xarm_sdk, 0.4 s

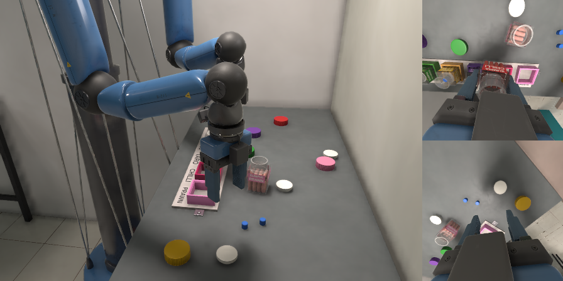R 459 -189 143, 0 0 -100, -34 -94 0, 60. L 339 64 152, 0 1 -100, 22 -97 -1, 60. Base. Camera 725 -688 541, -46 76 -45, 86 50 -2
right.set_servo_cartesian([459.3, -189.1, 143.2, -180.0, 0.1, -19.8])
right.set_gripper_position(541)
left.set_servo_cartesian([338.8, 63.8, 152.1, -179.6, -0.2, 12.9])
left.set_gripper_position(544)
base.move(0.0, 0.0, 0.0)

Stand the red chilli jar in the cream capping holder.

right.set_servo_cartesian([459.4, -189.2, 143.1, -179.9, 0.1, -19.8])
left.set_servo_cartesian([300.5, 9.8, 113.6, -179.9, -0.1, 19.8])
left.set_gripper_position(491)
base.move(0.0, 0.1, 0.0)
